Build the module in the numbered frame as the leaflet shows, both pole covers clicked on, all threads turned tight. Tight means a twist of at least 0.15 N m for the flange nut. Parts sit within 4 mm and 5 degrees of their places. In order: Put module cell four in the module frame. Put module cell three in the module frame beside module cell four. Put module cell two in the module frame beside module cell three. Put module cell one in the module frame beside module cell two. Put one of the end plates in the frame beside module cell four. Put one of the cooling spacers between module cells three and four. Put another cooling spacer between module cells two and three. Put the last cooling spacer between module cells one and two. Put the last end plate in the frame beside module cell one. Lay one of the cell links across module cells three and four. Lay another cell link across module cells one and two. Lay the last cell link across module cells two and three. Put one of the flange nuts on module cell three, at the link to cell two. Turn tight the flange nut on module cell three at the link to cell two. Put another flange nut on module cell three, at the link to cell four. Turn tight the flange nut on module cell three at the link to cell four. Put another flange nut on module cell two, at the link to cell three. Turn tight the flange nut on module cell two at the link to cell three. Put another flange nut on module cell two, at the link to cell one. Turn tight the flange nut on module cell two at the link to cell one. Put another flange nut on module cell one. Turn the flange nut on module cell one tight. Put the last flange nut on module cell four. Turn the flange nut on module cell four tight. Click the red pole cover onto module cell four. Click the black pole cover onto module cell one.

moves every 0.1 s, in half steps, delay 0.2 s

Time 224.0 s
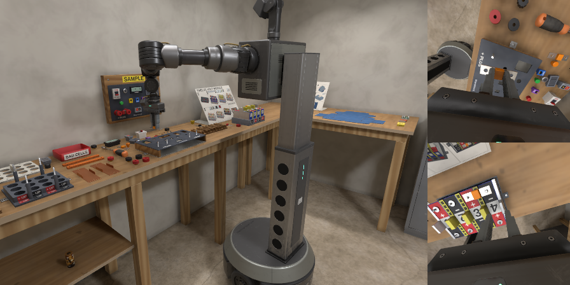C518 R598579778500600500577500564027e636489739 L422586587500600500422500562019e434498527

L500498500 B500500424
R503498499 B500500420
R503498499500502500500 B500500417
L502500501 B500500417
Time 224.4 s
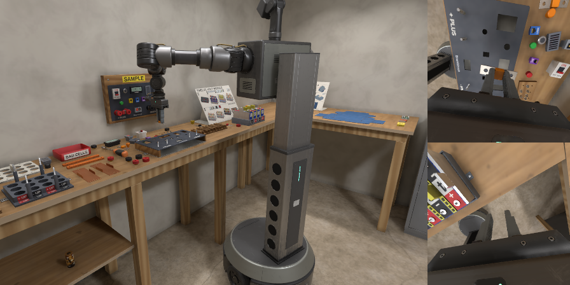C518 R634579771500600500588500548027e667489724 L424586618500600500435500576019e424498561

B500500419
B500500423
R500500500 B500500430
B500500436
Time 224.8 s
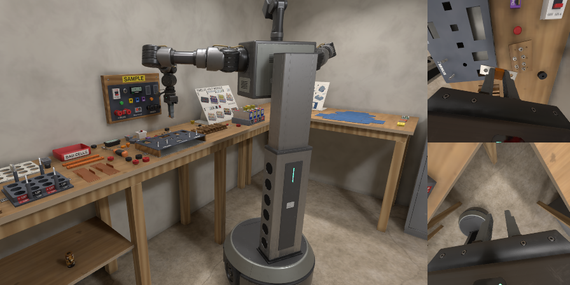C518 R679579752500600500597500524027e696489701 L437586658500600500457500590019e422498599

B500500446
L499500497 B500500455
R497500501 B500500466
R496498500 L497500497 B500500478
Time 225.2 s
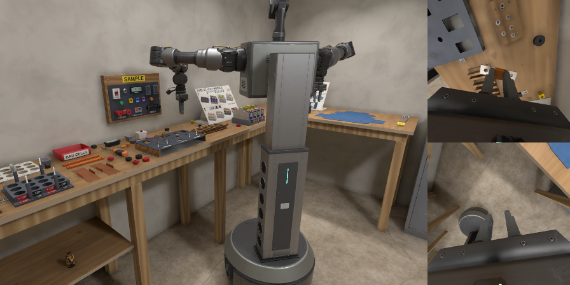C518 R702579736500600500600500509027e712489681 L449586679500600500471500596019e426498625

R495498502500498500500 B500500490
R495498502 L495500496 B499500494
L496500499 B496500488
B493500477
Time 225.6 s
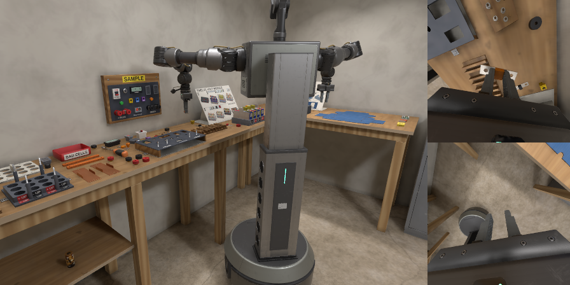C518 R707579732500600500600500506027e716489676 L452586682500600500474500597019e427498631

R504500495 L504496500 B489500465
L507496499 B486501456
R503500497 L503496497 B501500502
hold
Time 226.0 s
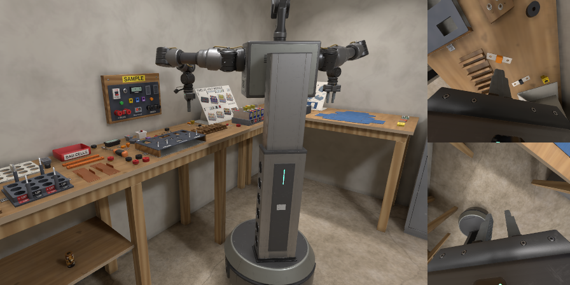C518 R721579714500600500600500496027e723489659 L463586691500600500484500599000e432498641

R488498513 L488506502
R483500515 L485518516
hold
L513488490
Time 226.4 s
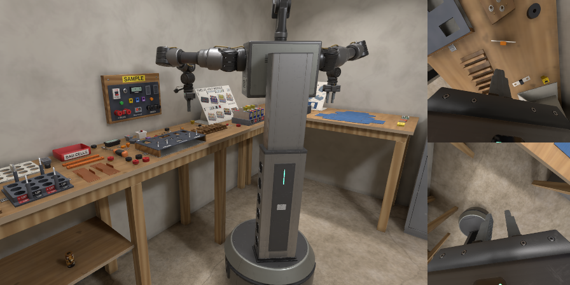C518 R711579726501600499600499502027e720489667 L455588688501600499478501598000e429498636

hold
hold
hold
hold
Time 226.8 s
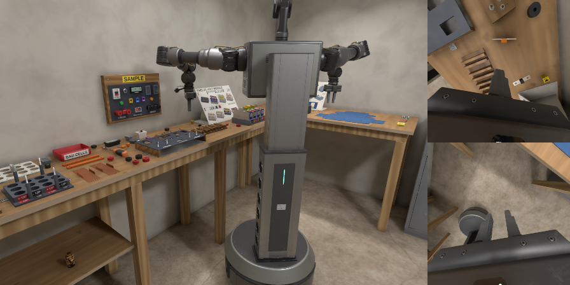C518 R715579723500600500600500501027e721489666 L458586686500600500479500598000e430498637

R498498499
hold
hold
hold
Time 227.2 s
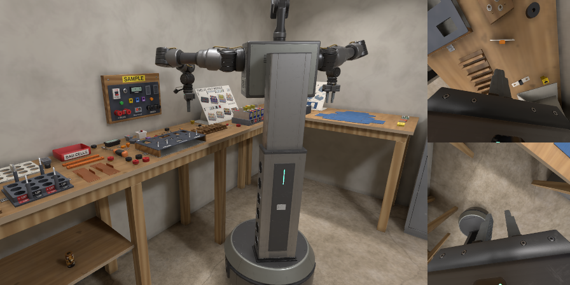C518 R714579724500600500600500501027e720489667 L457586687500600500479500598000e430498637

hold
L493506501501522498510
L494506498501548498519
L493510497500576496500
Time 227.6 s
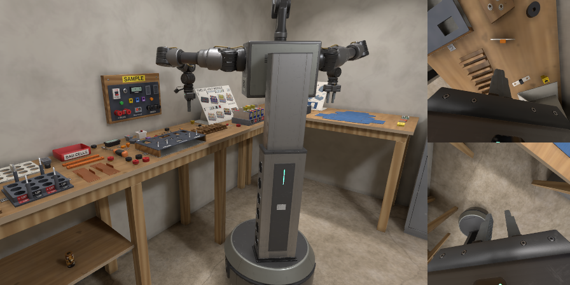C518 R714579724500600500600500501027e720489666 L457586687501600500482500598000e430498636

L493512497500594496521
L488516497499606493500
L486518499498612495513e503498508
L484518496498614495500e504494510
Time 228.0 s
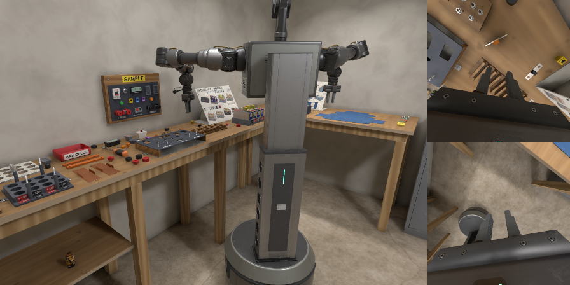C518 R714579724500600500600500501027e720489666 L455589686503600498539500592031e429500636

L484516496498614495512
L484514496497612497500
L484516496494614498513
L484516496494614500500
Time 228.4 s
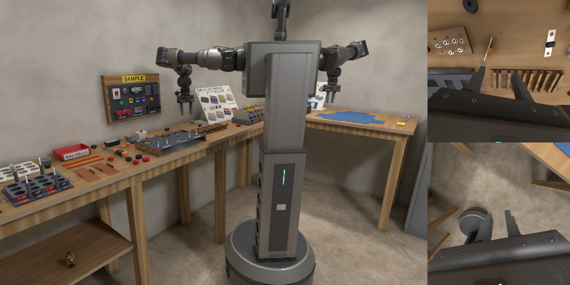C518 R714579724500600500600500501027e720489666 L452592685503600493594500533063e430499638

L484518498494614500512e510492523
L482518497496614500500
L481518499496614500512
L482524497497610503500
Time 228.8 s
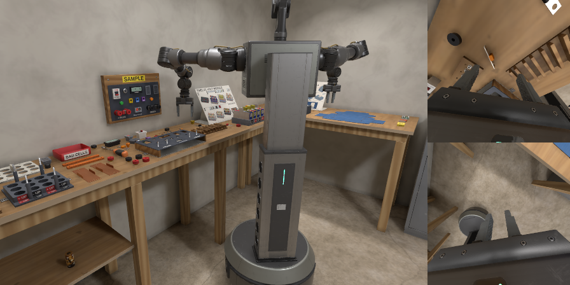C518 R714579724500600500600500501027e720489666 L449595685497599489595500468081e432498643

L482530497497602503504
L484534498497580503500
L486534499496554505500
L490534498495528513500e512522524
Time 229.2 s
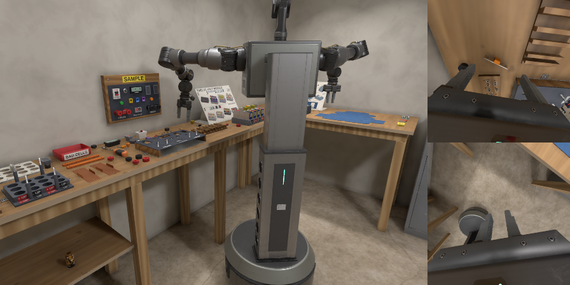C518 R714579724500600500600500501027e720489666 L445602685488599492551499414098e433500644

L493530497491512522500
L495530496486502529500
L494530498486500531500
L493530497485500533500
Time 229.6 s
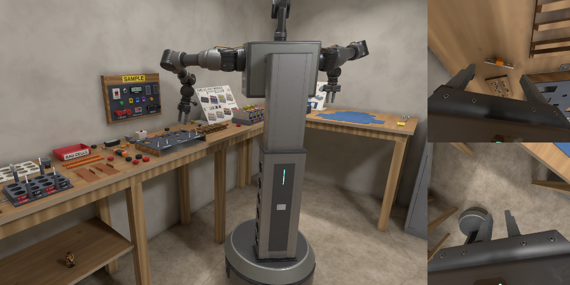C518 R714578724500600500600500501027e720489666 L444607684475596488543500410098e437504651

L493530495485500533500e563528579
L493528495485500533500e568528577
L493526497486500529500
L496524499491500518500
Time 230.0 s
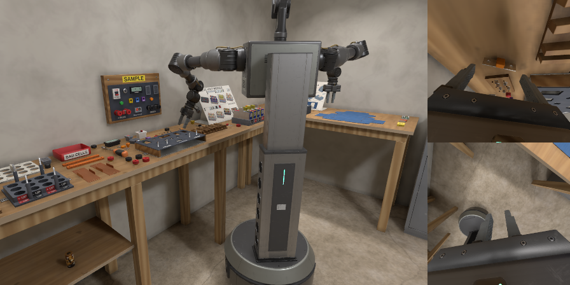C518 R714579724500600500600500501027e720489666 L442613683456587479544500410098e448509666

L499524497
L499526497499500502500
L498524499
L498516499
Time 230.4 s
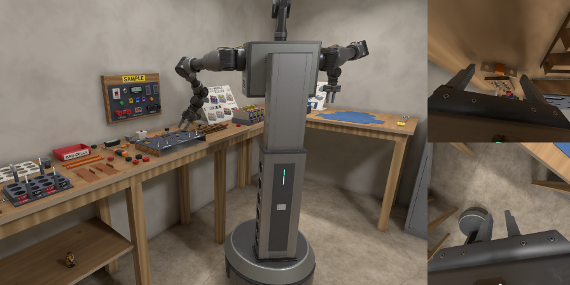C518 R714579724500600500600500501027e720489666 L442618683449582475544500410098e454514671

L500506500500500500460
L500500500500500500460
L500500500500500500460
L500500500500500500460
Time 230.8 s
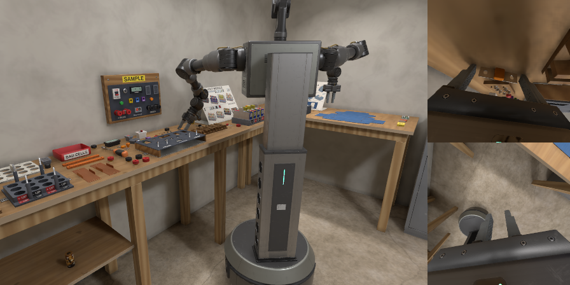C518 R714579724500600500600500501027e720489666 L442620683448582475544500410080e455516672

L500500500500500500490
L500500500500500500490
L500500500500500500490
hold
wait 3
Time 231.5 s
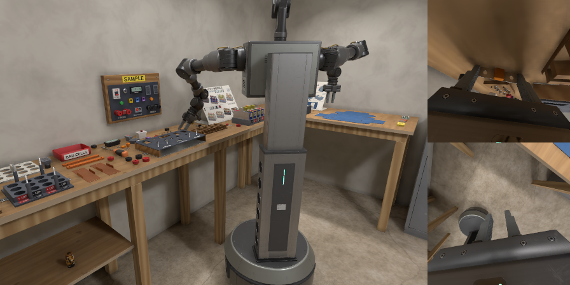C518 R714579724500600500600500501027e720489666 L442620683448582475543500410079e455516672

L502486501507496488500
L503474503513490473500
L509474506526484450500
L514484508537480435500e390474361
L514492512544478427500e393490337
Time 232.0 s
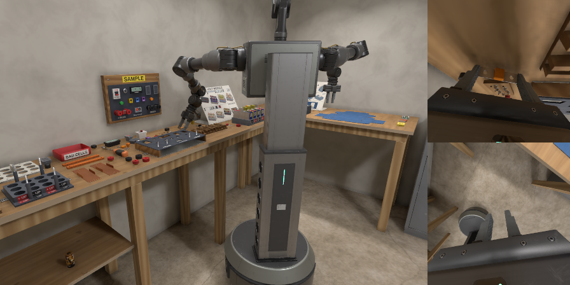C518 R714579724500600500600500501027e720489666 L443616684463591479548500412079e446510663

L510494517548478429500
L510496519548480435500
L510494517545480442500
L510496517542482450500
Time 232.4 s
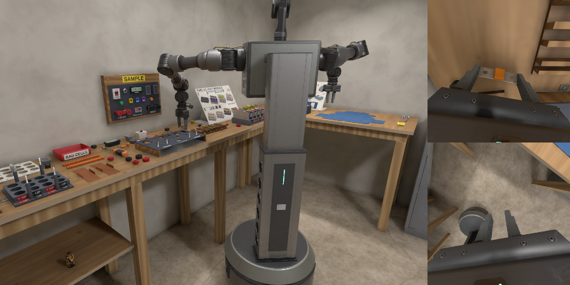C518 R714578724500600500600500501027e720489666 L445615687513599510561500421079e429509634

L507496514540484454500
L505496515541484456500
L503496514543484457500
L503498514543484457500
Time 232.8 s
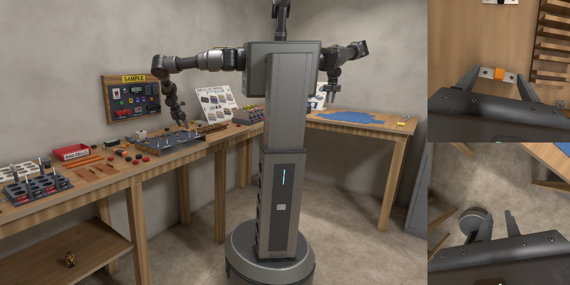C518 R714579724500600500600500501027e720489666 L447614690538585537570500428079e425511619

L502500512542486461500
L501508507534488468500
L502516505526490478500
L504524501516494487500
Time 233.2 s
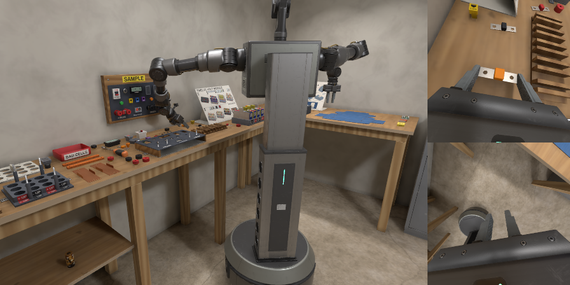C518 R714579724500600500600500501027e720489666 L447614692551564558575500434079e425517615

L502528501
L501530498
L501530498
L501520498
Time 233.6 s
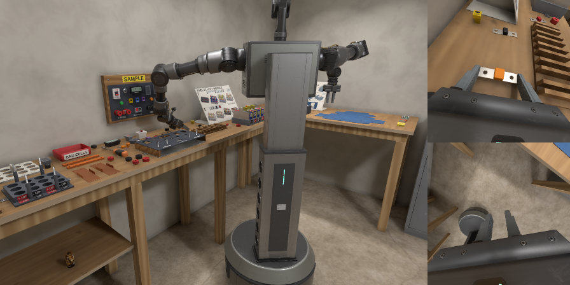C518 R714579724500600500600500501027e720489666 L447619693553556564577500436079e427523618

hold
hold
hold
L501522498495500502514
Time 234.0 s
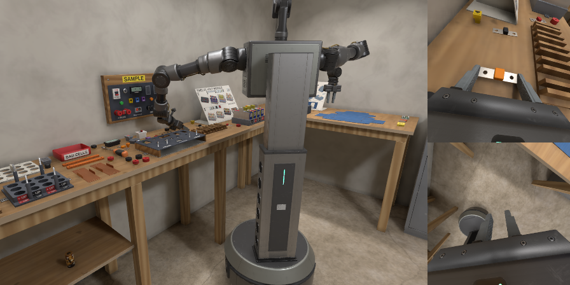C518 R714579723500600500600500501027e720489666 L447619693553555564577500436079e427525618

hold
hold
hold
hold
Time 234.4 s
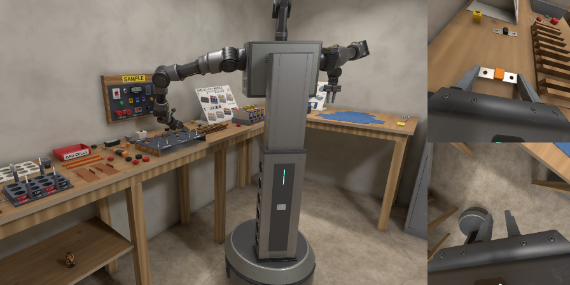C518 R714579724500600500600500501027e720489666 L446619693553555564577500436092e427525618

hold
L509518495489502506500
L509514495481502514500
L509508495475502520500
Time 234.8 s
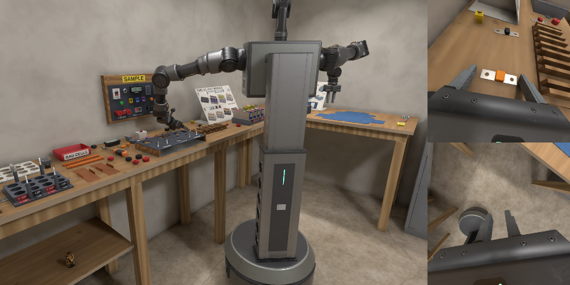C518 R714579724500600500600500501027e720489666 L446619693552556564577500436092e427524618

L507502494472502521500
L507496494472500521500
L504490495472500521500
L503484499474500522500
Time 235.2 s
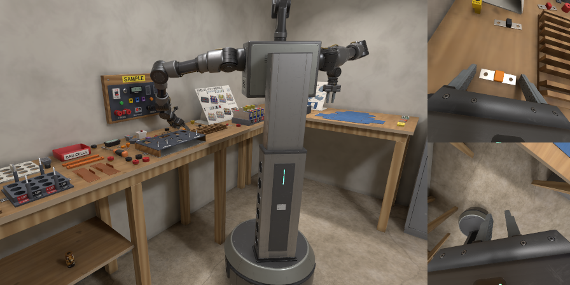C518 R714579724500600500600500501027e720489666 L447619693544572553577500436093e425517618

L501484498474502522500
L501486498475502520500
L500486500475500520500
L499486502475500520500
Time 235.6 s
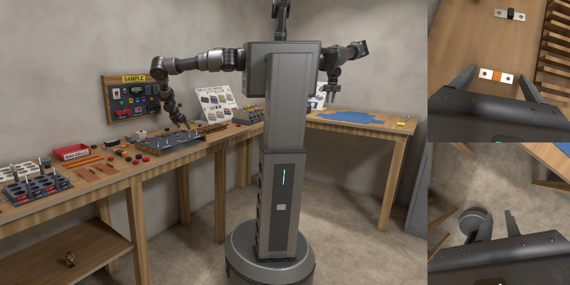C518 R714579724500600500600500501027e720489666 L447616692533585540577500436093e425513619

L500486500475500520500e508482540
L500486500474500522500
L500486500474500522500
L502486501475500520500
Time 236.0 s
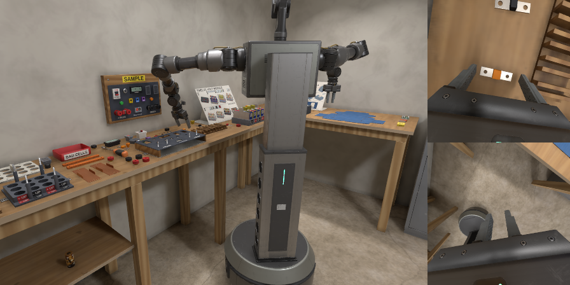C518 R714579724500600500600500501027e720489666 L447613692519595523577500436093e426510626

L500486500475500520500
L500486500475500520500
L500486500474502522500
L500488500480502518500
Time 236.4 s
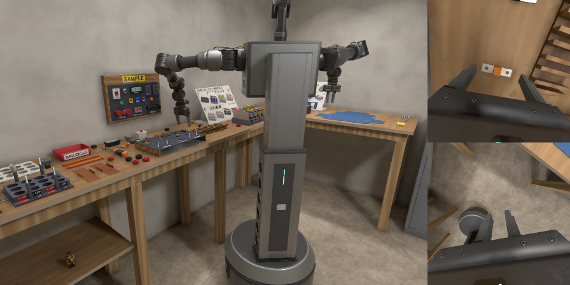C518 R714579724500600500600500501027e720489666 L447611692508599509577500436093e430508636

hold
hold
hold
hold
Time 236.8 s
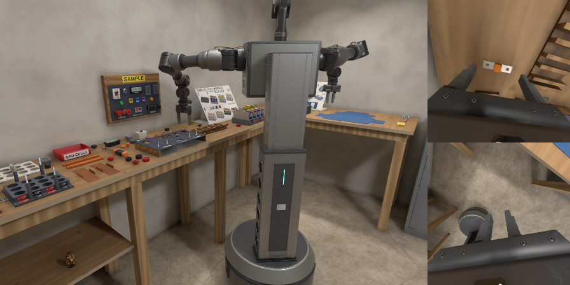C518 R714579724500600500600500501027e720489666 L447609692500600500576500436093e433506643

L492488493510500491481
L486478486520500482460
L475472475533498472460
L476478473539500468460
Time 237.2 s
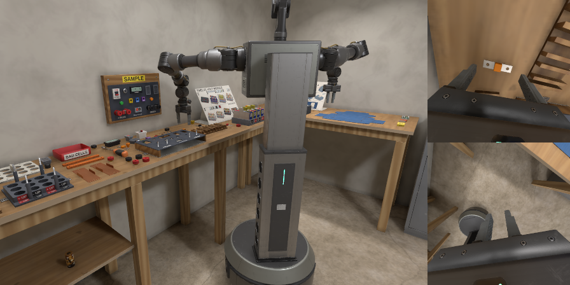C518 R714579724500600500600500501027e720489666 L446607692505600506577500436087e430506636

L483502484529500477469
L497526501
L506530511503500497500
hold
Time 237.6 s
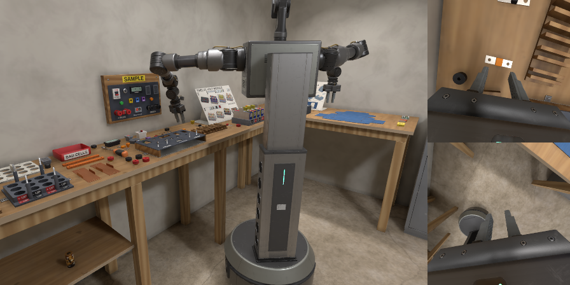C518 R713578723500600500600500501027e720489666 L442607688520595523576500436042e425507620

hold
hold
hold
hold
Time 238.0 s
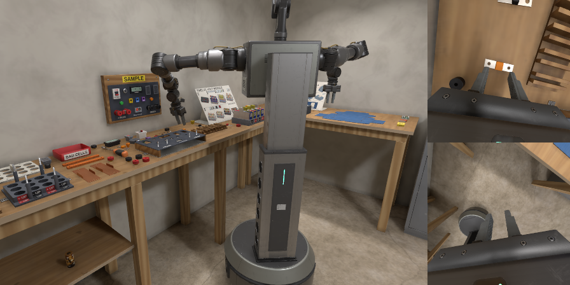C518 R714579724500600500600500501027e720489666 L443609689520595524577500436042e425508621

hold
hold
hold
L505516504
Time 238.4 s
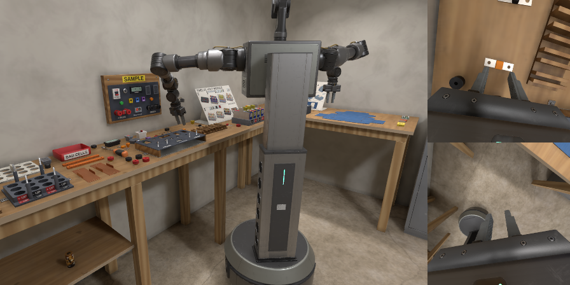C518 R714579724500600500600500501027e720489666 L443609689520595524577500436042e425508621

L509532510500502500500
L512546513
L512544513
L509536510
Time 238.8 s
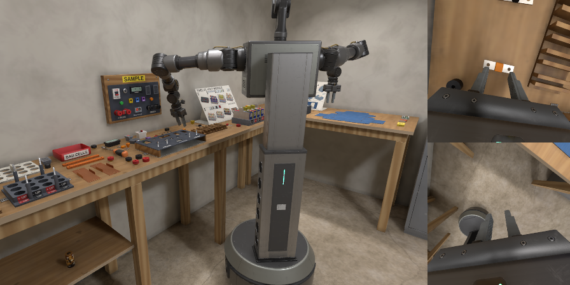C518 R714579724500600500600500501027e720489666 L445614691520595523576500435042e426510625

L507524505
L502512501
hold
hold
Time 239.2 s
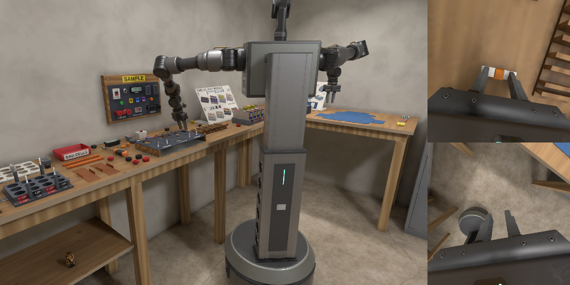C518 R714579724500600500600500501027e720489666 L446620692520595523576500435042e427512629

L500500500500500500460
L500500500500500500460
L500500500500500500460
L500500500500500500472
hold
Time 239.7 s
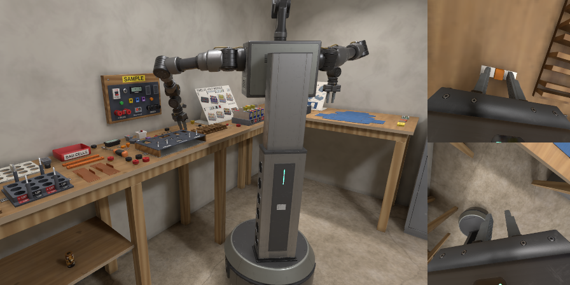C518 R714579724500600500600500501027e720489666 L446620692520595523576500435021e427512629

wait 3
L500474500
L500446500
L500416496500498500500
L505406493500494500500
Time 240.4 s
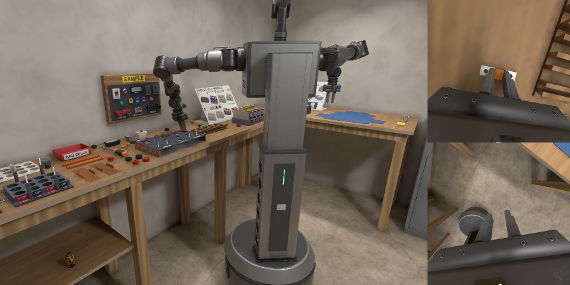C518 R714579724500600500600500501027e720489666 L446617692520595523576500435019e427510627

Re501500498 L532406511500480500500e494468478
L566418533500466500500
L597442558498456499500
L611466568497454501500
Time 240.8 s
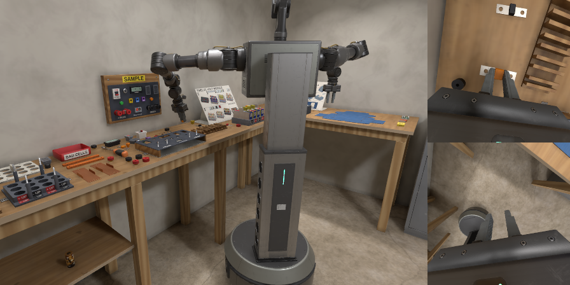C518 R714578724500600500600500501027e720489666 L449600693518595526581500442019e425505622

L617480573498452499500
L617484573500452500500e553488627
L617482573500450500500e569486635
L617482573500450500500e585482637
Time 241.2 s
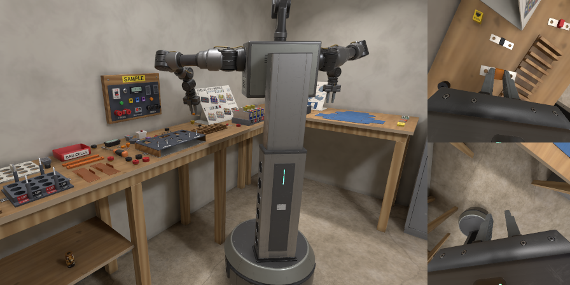C518 R714579724500600500600500501027e720489666 L470593706510595529595500469019e432503642

L618482571500450500500
L618482571502450501500
L618480571502450501500
L618482571500450500500
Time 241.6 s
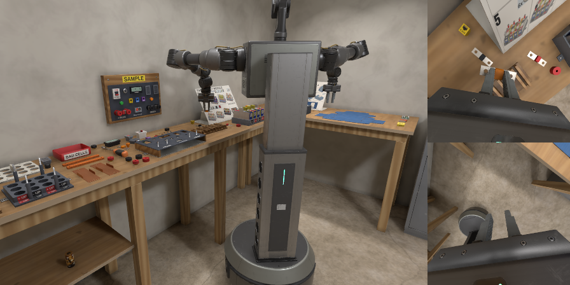C518 R714579724500600500600500501027e720489666 L492590719500595530600500501019e450500668

L617482568500450500500e651482601
L617482568500450500500e658466585
L616480570500452500500e668466571
L616480570500452500500e673476556
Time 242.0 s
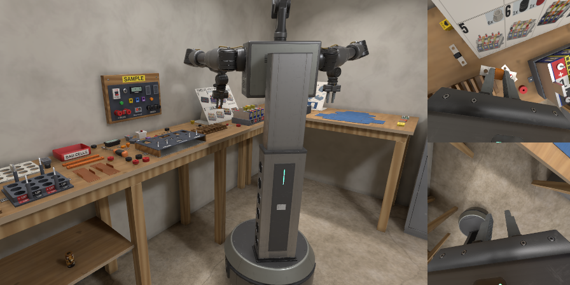C518 R714579724500600500600500501027e720489666 L518586735489595529593500537019e477497687

L617480568502452501500e681488542
L614484565502452501500e686494525
L602494562502458501500e681516510
L584504555502464501500e663530496
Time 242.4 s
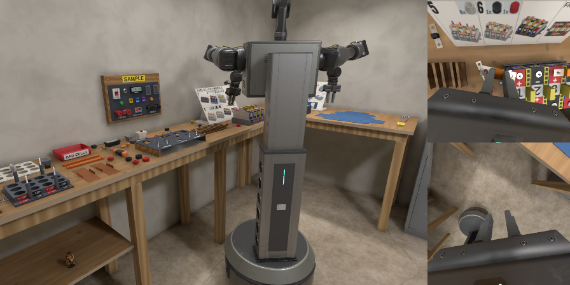C518 R714579724500600500600500501027e720489666 L537583746481595524579500561019e511493696

L545524537502478501500e611544491
L512536524e556538494
L491534512
L490516504501500498500
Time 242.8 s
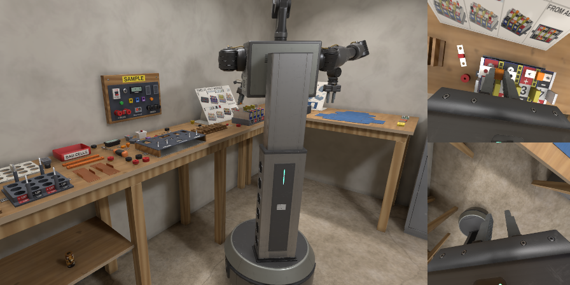C518 R714579724500600500600500501027e720489666 L551585755476595520564501576019e535500695

hold
hold
hold
hold
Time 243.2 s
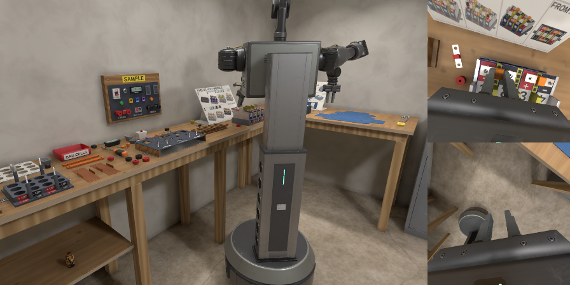C518 R714579724500600500600500501027e720489666 L550588756477595520564500577019e535501695

hold
hold
hold
L500504500
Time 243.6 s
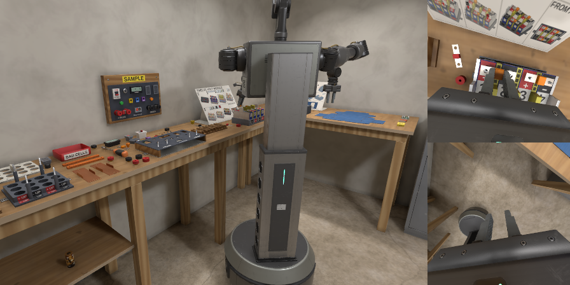C518 R714579724500600500600500501027e720489666 L550588756477595520564500577019e535501695

L499510502
L499516504
L497518503
L498518499
